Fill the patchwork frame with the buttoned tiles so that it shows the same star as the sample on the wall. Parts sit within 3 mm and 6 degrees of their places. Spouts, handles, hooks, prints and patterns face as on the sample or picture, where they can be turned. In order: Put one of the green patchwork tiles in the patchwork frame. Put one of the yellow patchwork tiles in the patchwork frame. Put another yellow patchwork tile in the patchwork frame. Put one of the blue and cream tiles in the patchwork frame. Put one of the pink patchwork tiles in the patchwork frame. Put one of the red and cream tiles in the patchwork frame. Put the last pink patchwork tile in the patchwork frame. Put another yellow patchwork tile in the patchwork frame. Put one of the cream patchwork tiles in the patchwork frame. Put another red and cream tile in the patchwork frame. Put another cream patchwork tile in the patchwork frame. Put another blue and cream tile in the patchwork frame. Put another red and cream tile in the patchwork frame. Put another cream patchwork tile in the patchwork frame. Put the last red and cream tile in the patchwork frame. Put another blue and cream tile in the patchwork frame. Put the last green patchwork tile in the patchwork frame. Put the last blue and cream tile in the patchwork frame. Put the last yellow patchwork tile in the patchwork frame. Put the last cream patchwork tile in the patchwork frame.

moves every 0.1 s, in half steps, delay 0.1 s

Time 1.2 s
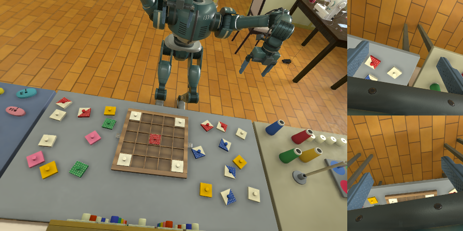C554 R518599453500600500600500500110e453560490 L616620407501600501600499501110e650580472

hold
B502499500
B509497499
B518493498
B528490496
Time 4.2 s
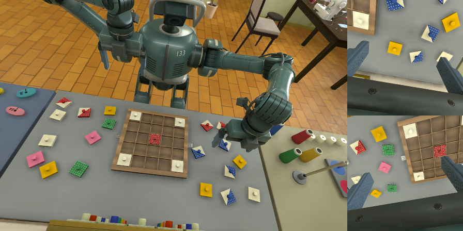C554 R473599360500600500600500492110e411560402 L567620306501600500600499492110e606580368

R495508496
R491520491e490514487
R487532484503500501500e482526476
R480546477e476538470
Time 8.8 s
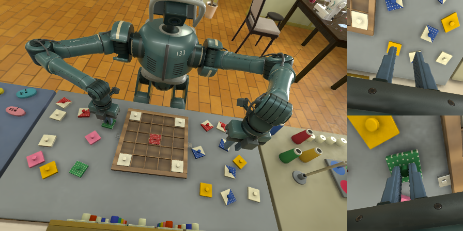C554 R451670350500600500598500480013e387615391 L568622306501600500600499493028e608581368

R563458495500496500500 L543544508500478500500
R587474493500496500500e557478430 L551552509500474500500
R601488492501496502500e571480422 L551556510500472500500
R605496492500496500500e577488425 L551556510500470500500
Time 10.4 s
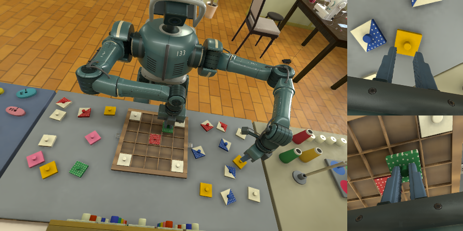C554 R520662346499600501600501492013e445608355 L604661313500600500579500562028e632601383

hold
hold
R501508502499500498500 L502510499
R502516503 L503522501
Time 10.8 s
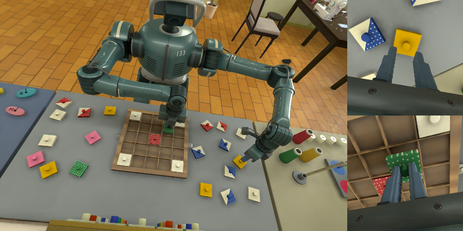C554 R521663346500600500600500492013e445608355 L604662313500600500579500562028e632601383

R502526503 L505534502
R502530503 L503538501
R501528502 L500536500
R500522500 L500530500
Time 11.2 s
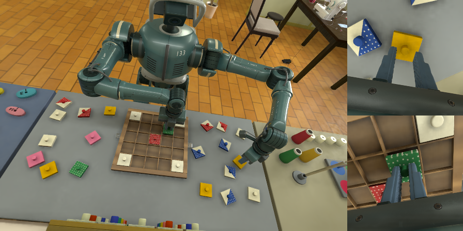C554 R521668347500600500600500492013e445611354 L605669314500600500579500562028e632604383

R500516500499498498500 L500522500
R500510500 L500514500
hold
hold
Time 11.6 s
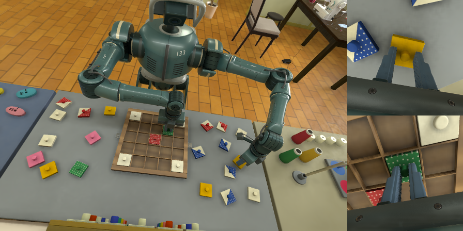C554 R521671347501600500600499493013e445613354 L605673314500600500579500562028e632605382

R500500500500500500515 L500500500499500498472
hold
hold
hold
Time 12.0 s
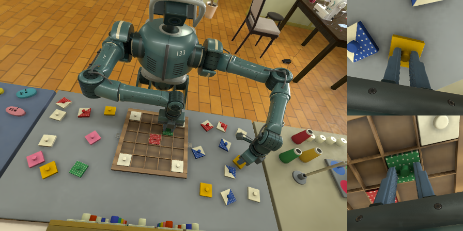C554 R521671347501600500600499493028e445613354 L605673314500600499579500562013e632605382

L500498500
R500492500 L500490500
R498482501 L498478501500498500500
R489470504 L486462503501494502500
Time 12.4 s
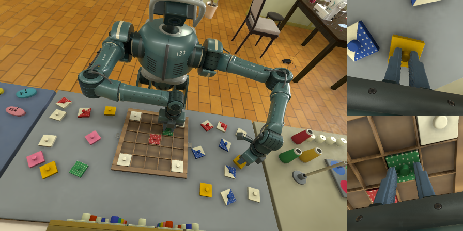C554 R521669347501600500600499493028e445612354 L605670314500600499578500562013e632604383

R473462508 L469452506501488502500
R449466515500498500500 L442458511502482499500
R430478523501496502500 L418472518502478499500e481474483
R421490526500496500500 L403486519500476500500e476472477
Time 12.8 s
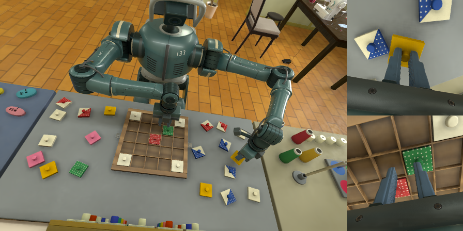C554 R511662350501600500600499494028e434608357 L593662316500600500570500571013e630600381

R419498527500496500500 L400496521500476500500
R419500527 L401500523501474502500
R419500527501496502500 L402502522501474502500
R419500527e425496542 L402500520501476502500
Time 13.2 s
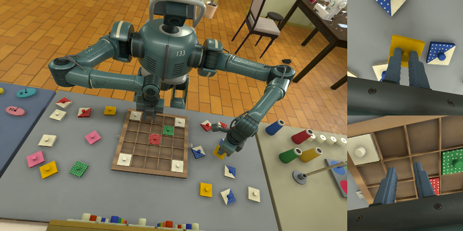C554 R493662355501600499600499497028e417609363 L572661321500600500556500583013e623596374

R418500525501496502500 L400500521500476500500
R418500525 L400500521500474500500e446474461
R418502525501496502500 L400500521500474500500e440472462
R419502527 L400498521501474502500e436476462
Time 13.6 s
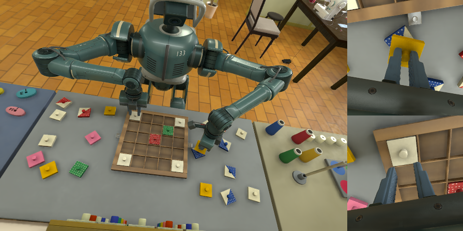C554 R475662361500600499600500500028e400610375 L551662326501600500539499592013e612590365

R419500527500496500500 L401498523499476503500e435480465
R419500527500496500500 L402500522498476501500e429482466
R421500526 L404502521500476500500e426484470
R430500523501496502500 L414500518501474502500
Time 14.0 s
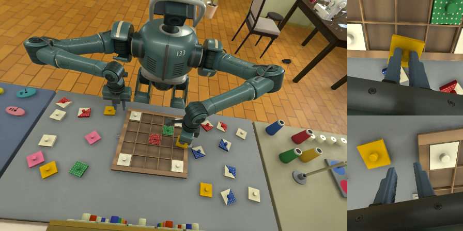C554 R457662366501600499600499502028e386612393 L530662330501600500522500598013e596586358

R443500518 L431500516501476502500
R459500513 L451500511500482500500
R474500507500498500500 L471500505500488500500
L487498501
